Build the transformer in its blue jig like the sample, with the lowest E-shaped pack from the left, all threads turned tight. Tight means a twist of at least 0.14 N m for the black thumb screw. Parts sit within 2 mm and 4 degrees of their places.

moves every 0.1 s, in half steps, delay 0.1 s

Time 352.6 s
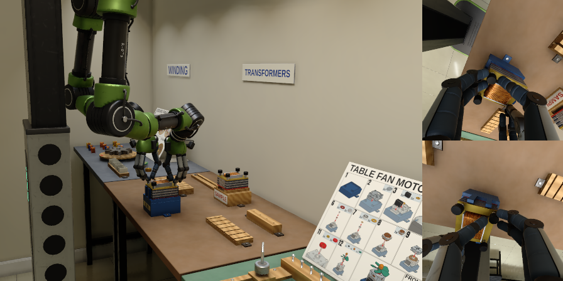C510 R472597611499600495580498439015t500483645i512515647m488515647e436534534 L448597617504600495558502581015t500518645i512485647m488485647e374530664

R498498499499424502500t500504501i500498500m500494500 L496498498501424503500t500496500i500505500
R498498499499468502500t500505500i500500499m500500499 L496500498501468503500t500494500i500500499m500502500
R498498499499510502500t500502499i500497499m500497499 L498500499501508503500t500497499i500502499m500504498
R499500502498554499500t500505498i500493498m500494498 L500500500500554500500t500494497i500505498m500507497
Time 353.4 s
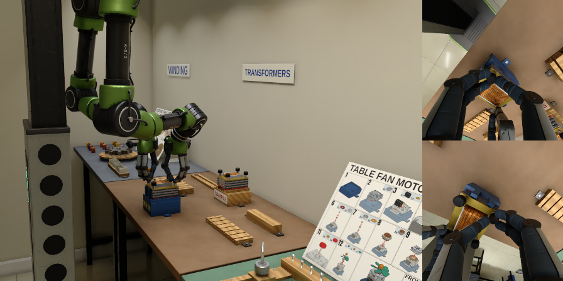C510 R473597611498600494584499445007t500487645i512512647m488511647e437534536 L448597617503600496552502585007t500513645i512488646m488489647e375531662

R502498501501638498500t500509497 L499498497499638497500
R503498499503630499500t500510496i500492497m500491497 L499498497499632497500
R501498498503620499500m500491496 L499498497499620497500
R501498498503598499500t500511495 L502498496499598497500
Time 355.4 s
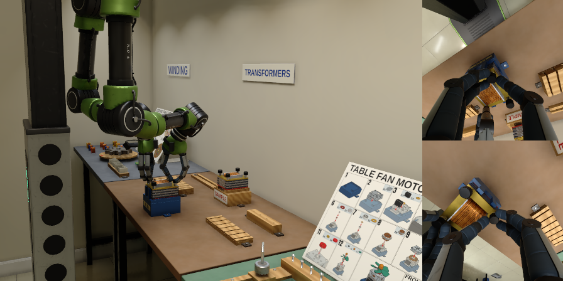C510 R472597611500600495598499482009t500486646i512513648m488513648e440535540 L448597617506600498515501599009t500515646i512487647m488488648e379532658

R500500500500576500500t500509496i500492496m500492496 L500500500500576500500t500491495i500507496m500508496
R500498500500604500500t500511495i500491496m500491496 L500498500500604500500t500489495i500509496m500509496
R500498500500624500500 L501498498500622500500t500490496m500508497
R500498500500634500500 L501498498500634500500i500508497
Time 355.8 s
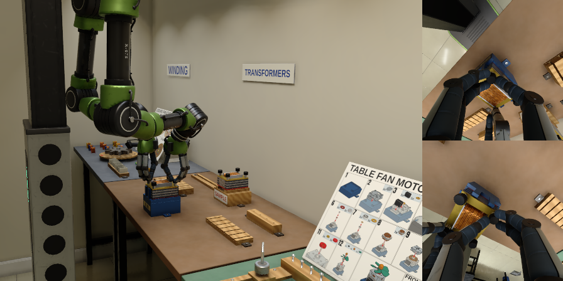C510 R473597611498600495587499451007t500487645i512512646m488512647e437534536 L448597617504600496546502589007t500513645i512488646m488490646e376531662

R500498500500640500500 L499498497501640498500
R501498498501634498500 L499498497499636497500
R501496498501624498500 L499498497499626497500
R501496498504608497500 L499498497499608497500
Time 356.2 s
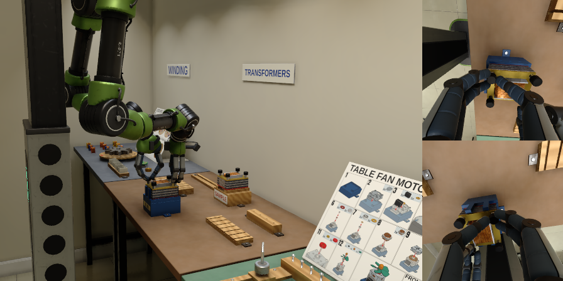C510 R473597611495600496528498404007t500487645i512511646m488511646e431533527 L449598616499600495595503531007t500514645i512488646m488490646e366527667

R501496498504586497500 L501496498498586495500
R501496498504562497500 L501496498497560496500
R500496500501536498500 L501496498497536496500
hold
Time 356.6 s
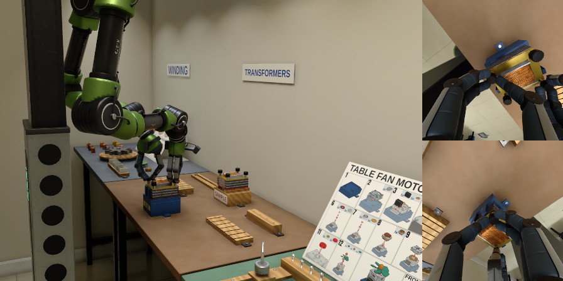C510 R473597611494600501472499404007t500487645i512511646m488511646e429531519 L449597616497600496597501475007t500514645i512488646m488490646e358525663

hold
Rt500509497i500493498
Ri500494498m500493498
hold
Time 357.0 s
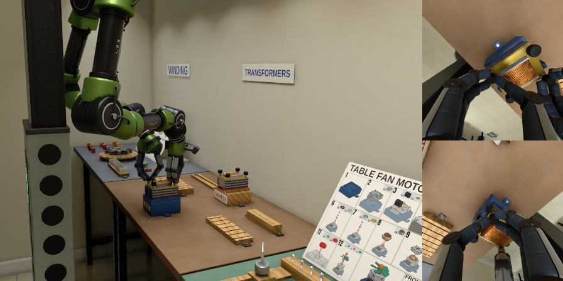C510 R473597611495600501468499405007t500487645i512512646m488511646e430531519 L449597616498600495596501471007t500513645i512488646m488490647e358525663

Ri500493497m500493497
hold
R499496497
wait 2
R498496499500484500500t500506498i500496499m500496499 L500498500500484500500t500494498i500505498m500505498
R498496499500464500500t500501500i500499500m500499500 L498498499502464501500t500499500i500501500m500501500
R498498499500438500500t500499500i500501500m500501500 L497498501502438501500t500501500i500499500m500499500
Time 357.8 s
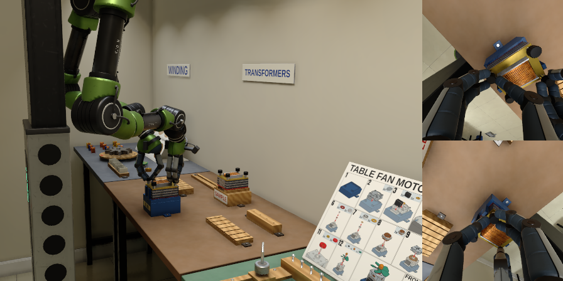C510 R473597611495600500472499404008t500487646i512512647m488512647e429531519 L449597616498600495597501475008t500514645i512488646m488489647e358525663

R497498501500416500500t500498500i500502500m500503500 L497500501502416501500t500502500i500497500m500498500
R496498500500392500500t500497499i500504499m500504499 L499500502500392500500t500502500m500497500
R496498500502374501500m500503500 L499500502501374498500
R497498501502364501500i500502500m500502500 L499498502501364498500t500500499
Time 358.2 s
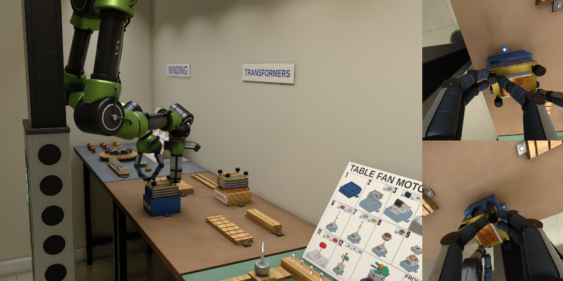C510 R473597611496600497521498402014t500483646i512515647m488515646e430532524 L448597616499600495597502524014t500517645i512485646m488487647e363526667

R497498501502360501500m500502500 L500498500501360498500i500499500
R498498499501366503500m500501500 L500498500501364498500
R498498499499374502500t500502500i500497500m500497500 L498498499503372499500t500499500i500502500m500504499
R498498499499396502500t500504500i500494500m500495500 L496498498502394501500t500497501i500505500m500506499
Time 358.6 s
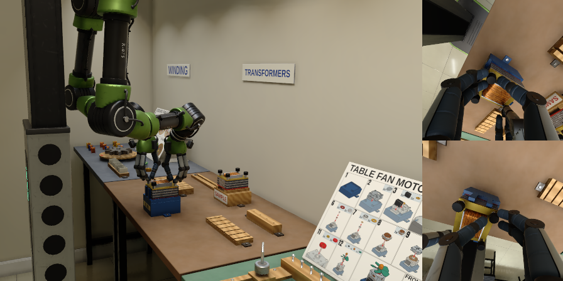C510 R472597611499600495584499445017t500482645i512517647m488516647e436534534 L448597617504600496552502585014t500517645i512484647m488486647e374530664

R496500498499422502500m500495500 L496498498502422501500m500506500
R496500498499464502500t500504501i500494500m500495500 L496500498501464503500t500496501i500500499m500500499
R498500499499504502500t500499500i500498499m500499499 L498500499500506500500t500498499i500502499m500503499
R498500499500550500500t500503499i500495498m500497499 L498500499499550502500t500495497i500505498m500506497
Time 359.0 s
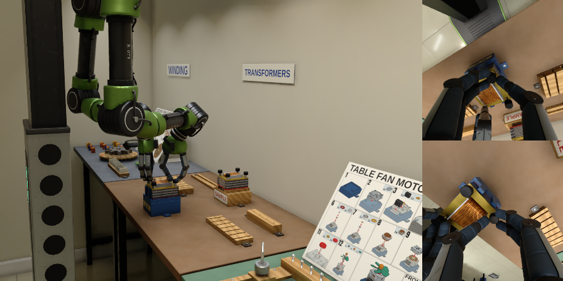C510 R472597611500600495598499483009t500486646i512513648m488512647e440535540 L448597617505600498514501599010t500515646i512487646m488488647e379532658

R500500500500584500500t500507496i500493496m500494497 L498500499500584500500t500494496i500506498m500507497
R498500499500612500500t500511495i500491496m500491496 L500500500500610500500t500493497i500506498m500506498
R500498500500628500500t500510496i500492497 L501498498500628500500t500493497i500506498m500507498
R500498500500636500500m500492497 L501498498501636498500t500492497i500507498
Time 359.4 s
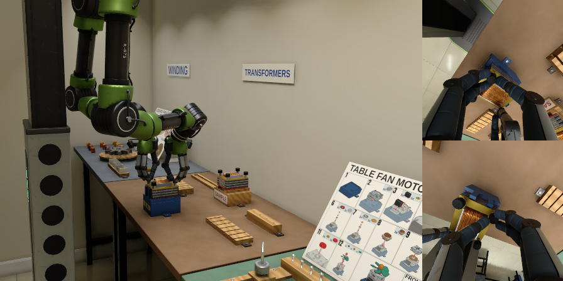C510 R473597611497600495573499432007t500487645i512511646m488511646e435534533 L448597617502600495565502576008t500514645i512488646m488490646e373530664

R500498500500640500500 L501498498501640498500t500491497i500508498m500508497
R501498498501632498500 L499498497499634497500
R501498498503622499500 L499498497499622497500t500490496
R501496498504602497500 L502498496497602496500i500506497
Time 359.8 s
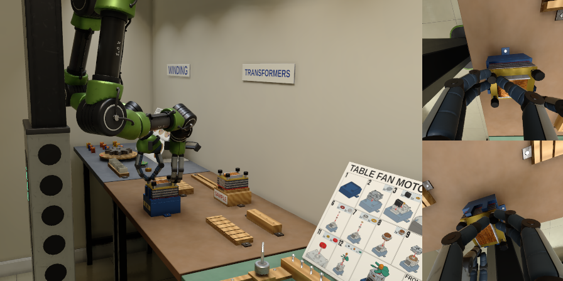C510 R473597611494600497515498401007t500486645i512511646m488511646e430532526 L448597616498600495598503517007t500514645i512489646m488491646e365527667

R500496500504580497500i500493498m500493498 L502498496497580496500t500490496m500506497
R500498500503544499500t500504498i500497499m500497499 L501498498497542496500t500495499i500503499m500503499
R500498500501504498500t500499500i500500499m500500499 L501498498499502497500t500501500i500501500m500501500
R498498499500462500500t500498500i500501500m500501500 L500498500500460500500t500502500i500499500m500499500
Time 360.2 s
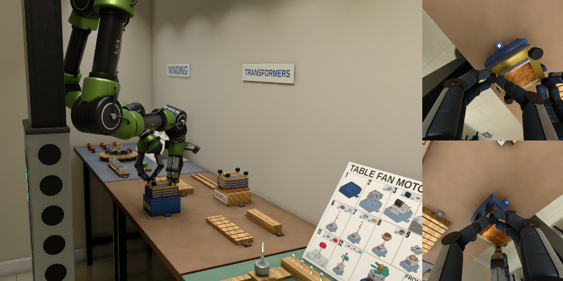C510 R473597611494600501474499404008t500486645i512511647m488512646e429531520 L449597616497600495597501477008t500514645i512488646m488490647e359525663

R497498501500428500500t500498500i500503500m500503500 L497500501500428500500t500503500i500498500m500498500
R497498501500402500500i500502500m500502500 L499500502500402500500
R496500503500382500500t500499500 L501500503501382498500
R497500501502368501500 L502498501501368498500
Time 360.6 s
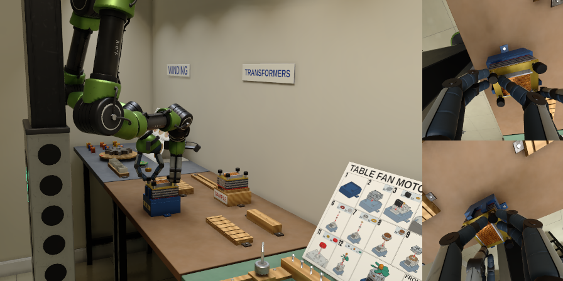C510 R473597611495600497514498401013t500483645i512514647m488514646e429532523 L448597616498600495599503517014t500518645i512486647m488488647e362526667

R497498501502360501500 L502498501502360496500
R497498501502362501500t500501500 L500498500501362498500
R496498498501368503500 L498498499503368499500t500498500
R496498498501386503500t500504501m500496501 L496498498502384501500t500496500i500505500
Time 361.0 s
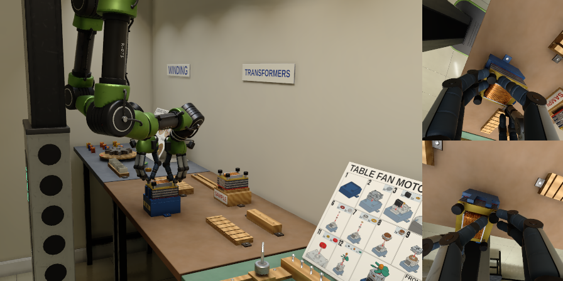C510 R472597611499600495580498439014t500483645i512515647m488514646e435534533 L448597617504600495558502581014t500518645i512486647m488487647e373530665

R496498498499410502500 L496498498502410501500
R498498499499446502500t500505500m500495500 L498500499502446501500t500496501i500502500
R498498499499488502500t500502499i500498499m500498499 L498500499500488500500t500499499i500502499m500503499
R500500500500532500500t500505497i500494498m500495497 L500500500500532500500t500495498i500504498m500506498
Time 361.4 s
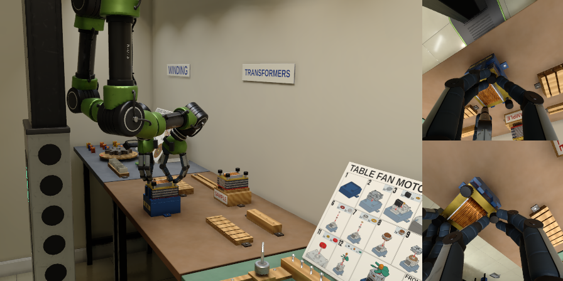C510 R472597611500600495599499483010t500486646i512515647m488512647e440535540 L448597617506600498514501599010t500515646i512488647m488487647e379532658

R499500502500572500500t500509495i500491497m500492496 L501500498499572502500t500491496i500508497m500509497
R501500503498602499500t500510495m500491496 L501500498500602500500t500491496i500508497
R501498503500622500500t500507498i500496499m500495498 L501498498500622500500t500494498i500506498m500506498
R502498501501634498500t500506498 L501498498501634498500
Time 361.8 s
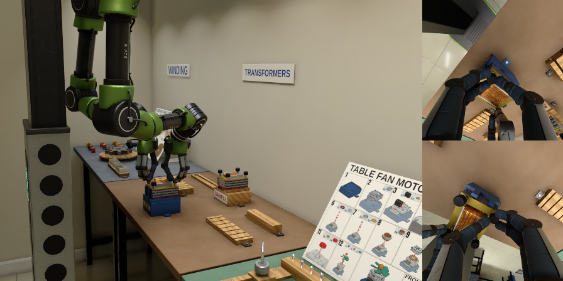C510 R472597611498600494584499445007t500487645i512513646m488511646e438535537 L448597617503600496552502585008t500514645i512489646m488489646e376531661

R503498499501640498500i500495499m500494498 L502498496501638498500t500492497i500506498
R503498499501636498500t500508497i500494498 L502498496501636498500t500491496i500507497m500506497
R503498499503626499500t500509496m500493497 L500498496498626499500t500490496i500508497m500507498
R503498499503610499500t500510496i500494497m500493497 L502498496499610497500
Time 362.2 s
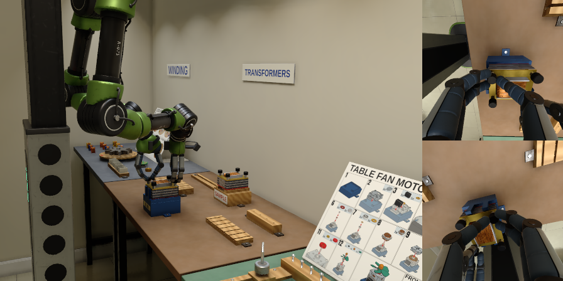C510 R473597611495600496521497402007t500487645i512512646m488511646e431533527 L448597617499600495597502524008t500514645i512489646m488490646e366527667

R501498498503588499500 L502498496497588496500i500507497
R501498498503558499500t500506497i500496498m500495498 L502498496497558496500t500493497i500505498m500504498
R501498498503518499500t500501500i500499500m500499500 L502498496499518497500t500499499i500501499m500501499
R498498499501478498500t500499500i500501500m500501500 L501498498500478500500t500501500i500499500m500499500
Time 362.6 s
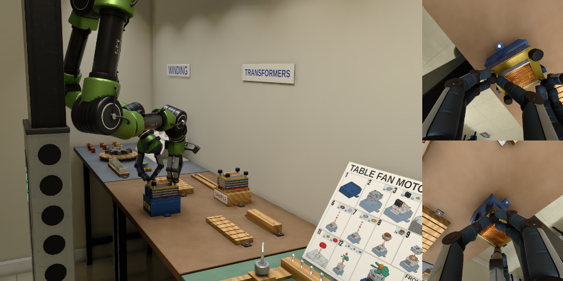C510 R473597611494600500474499404008t500487645i512513646m488511646e429531520 L449597616498600495597501477008t500514645i512489646m488489647e359525664

R498498499500440500500t500498500i500502500m500503500 L498500499500440500500t500503500i500498500m500498500
R498500499500412500500t500498500i500503500 L498500499500412500500t500503500i500498500m500498500
R497500501500388500500i500502500 L499500502500388500500
R496500500502372501500i500501500 L501498503501372498500
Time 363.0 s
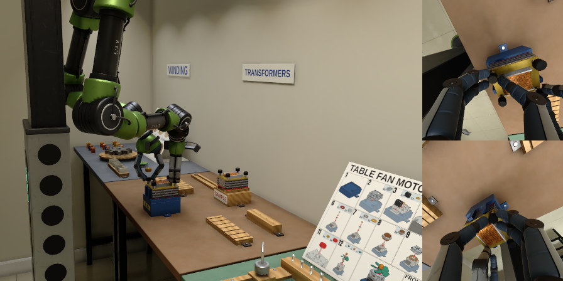C510 R473597611495600497515498401014t500484645i512516646m488514646e430532524 L448598616499600494598502518014t500518645i512486647m488487647e364526667

R497498501502362501500t500500499 L501498503501362498500
R497498501501360503500 L500498500501360498500
R497498501501366503500t500499500m500502500 L500498500503364499500t500499500i500498500m500498500
R496498498499376502500t500503501i500497500m500496500 L498498499502376501500t500497501i500504500m500504500
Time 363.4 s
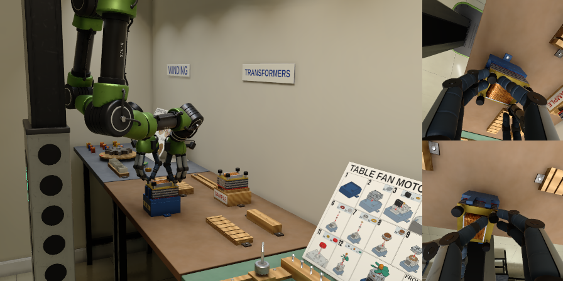C510 R472597611498600495581498441014t500484645i512516646m488514646e436534534 L448597617504600495557502582015t500518645i512486647m488486647e374530663

R496498498499400502500t500503501i500496500 L496500498502400501500t500496501i500505500m500505500
R498498499499430502500t500504500m500495500 L496500500502428501500t500496500m500505500
R498498499499474502500t500501500i500500501m500499500 L497500501502472501500i500499500m500501500
R500498500500514500500t500504498i500497498m500497498 L498500499501514503500t500496498i500503498m500504498
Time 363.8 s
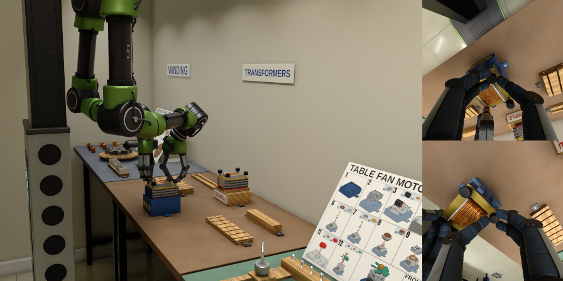C510 R472597611500600495598499482010t500486646i512514647m488512647e440535540 L448597617506600498515501599010t500515646i512488647m488488647e379532659

R499500502500558500500t500508497i500493497m500494497 L500500500501558503500t500492497i500507497m500507497
R499500502500590500500t500510495i500491496m500491496 L501500498500590500500t500490495i500510496m500510495
R501498503500616500500i500493498m500492497 L501498498500614500500t500493498i500507498m500506498
R502498501500630500500t500506498i500495499m500494498 L501498498500630500500t500493498m500506498
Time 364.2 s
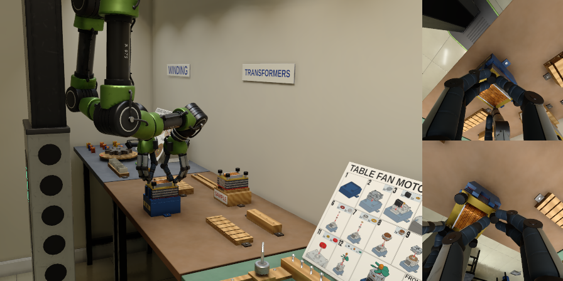C510 R472597611498600495587499451007t500487645i512513646m488511646e438535537 L448598617504600497546501589007t500514645i512489646m488490646e377531661

R502498501501638498500 L501498498500638500500t500493497
R503498499501638498500t500507498i500494498m500494498 L501498498499638497500
R503498499501630498500t500509497m500493498 L499498497499630497500t500491496i500507497m500507497
R503498499503618499500t500510496i500493497m500493497 L499498497499618497500t500490496i500508497m500508497
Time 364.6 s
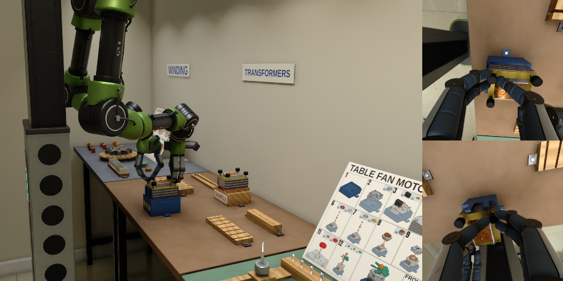C510 R473597611495600496528498404008t500487645i512513646m488511646e431533528 L448598616499600495595503531008t500515645i512489647m488490647e367528667

R503498499503596499500 L502498496499596497500m500507497
R501498498503574499500 L502498496497574496500
R501498498503546499500 L502498496497546496500
R501498498501524498500 Lt500491497i500506498m500506498
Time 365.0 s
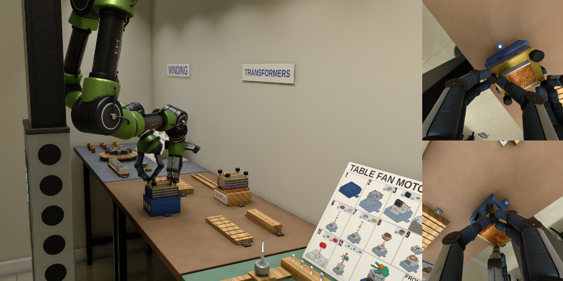C510 R473597611494600500474499403007t500487645i512512646m488510646e429531520 L448598616497600496597502478007t500514645i512489647m488490646e359525664

Rt500507497i500496498m500495498 Li500507497
L501498498500504500500m500507497
Li500508497
Ri500494498m500494498 Lt500490496m500508496
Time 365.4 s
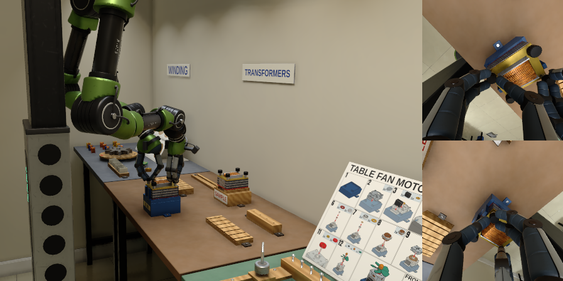C510 R473597611495600501468499405007t500487645i512513646m488511646e429531519 L449597616498600495596501471008t500514645i512489647m488490647e358525663

Rt500508497i500493498
R501498498500494500500t500505498i500496498m500496498 L501498498500494500500t500494498i500505498m500505498
R498498499500480500500t500501500i500499500m500499500 L501498498500478500500t500499500i500501500m500501500
R498498499500458500500t500499500i500502500m500501500 L498498499500458500500t500501500i500499500m500499500
R498500499500432500500t500498500i500503500m500503500 L498500499499432502500t500503500i500498500m500498500
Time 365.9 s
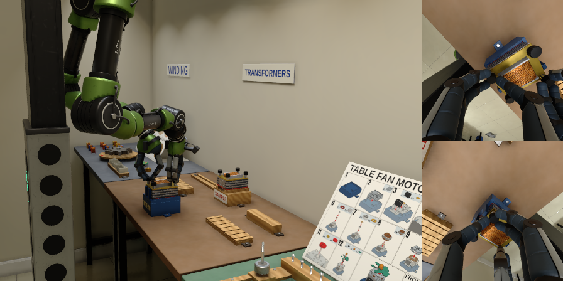C510 R473597611495600501471499404008t500487645i512513646m488511646e429531519 L449597616498600495597501475008t500514645i512488647m488489647e358525663

R498500499500408500500t500498500 L497500501500408500500t500503500i500497500m500497500
R497500501500386500500 L499500502500386500500
R497498501502372501500t500500499i500499500 L501500503501370498500
R497498501502362501500i500499500 L502500501501362498500
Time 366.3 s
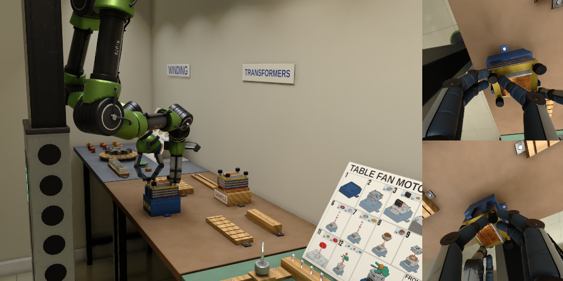C510 R473597611496600497517498402014t500484645i512516646m488514646e430532524 L448597616499600494598502520015t500518645i512486647m488486647e364526667

R497498501501360503500 L500498500501360498500
R498498499501366503500m500502500 L498498499503366499500t500499500i500498500m500498500
R498498499501378503500t500503501i500496500m500495500 L498498499502378501500t500495500i500506500m500506500
R496498498499404502500m500495500 L496500498502402501500
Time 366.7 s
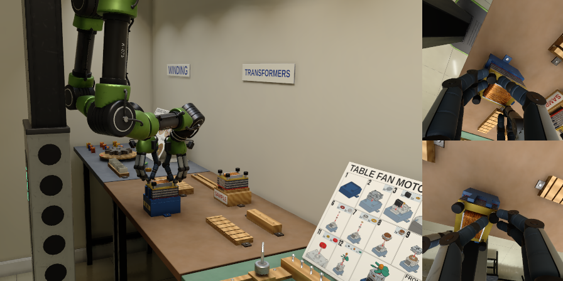C510 R472597611499600495582498443013t500484644i512515646m488514646e436534535 L448597617504600495555501584016t500518645i512485647m488485647e374530663

R496498498499434502500t500503501i500496500 L496498498501432503500t500495500
R497498501499478502500t500501499i500499499m500499499 L498500499501476503500t500499500i500503499m500503499
R497500501500518500500t500505497i500495498m500496498 L498500499499518502500t500495497i500505497m500506497
R499500502498562499500t500509495i500492496m500493496 L500500500500562500500t500491496i500508496m500509496
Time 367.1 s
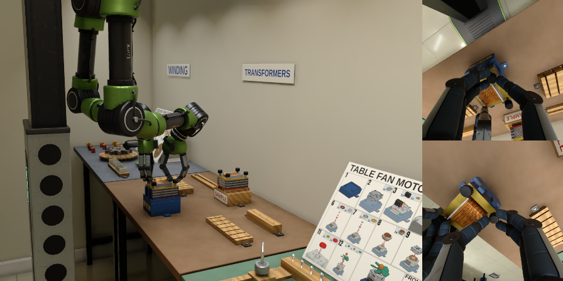C510 R472597611500600495599499483010t500486646i512514647m488512647e440535540 L448597617505600498513501599009t500515646i512488648m488488648e379532658

R499498502498592499500t500505498i500494498m500495498 L500500500500594500500t500489495i500509496m500509496
R501498503500618500500 L500498500500618500500
R502498501501630498500 L501498498500632500500
R502498501501638498500 L501498498501638498500
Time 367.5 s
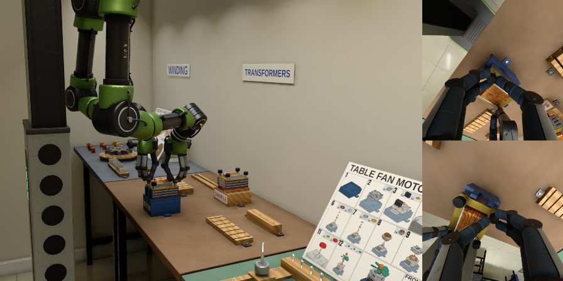C510 R473597611497600494576499435008t500487644i512513646m488512646e435534533 L448598617502600496563502578007t500514645i512489647m488489647e372530665

R503498499501638498500t500506498m500494498 L499498497499638497500
R503498499503628499500t500507497i500494498 L499498497499628497500
R501498498503616499500t500508496m500493497 L499498497499616497500
R501498498503594499500 L502498496499594497500
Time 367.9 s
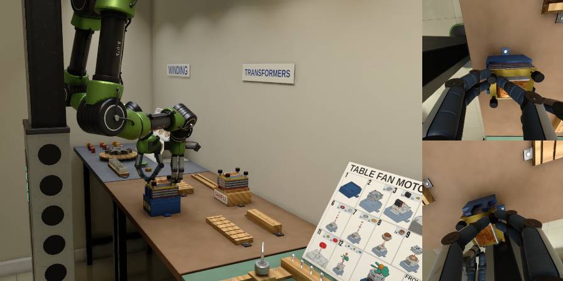C510 R473597611495600497517498402008t500487645i512512646m488511646e430532525 L448598617499600495598502521007t500514645i512489646m488490647e364527667

R500498500503570499500t500505498i500496498m500496498 L502498496497572496500t500492497i500504498m500506497
R500498500503530499500t500502500i500499500m500498500 L502498496497530496500t500497499i500502499m500502499
R500498500501490498500t500499500i500501500m500501500 L499498497498490499500t500501500i500499500m500499500
R498498499500450500500t500498500i500502500m500502500 L498500499499450502500t500502500i500498500m500498500
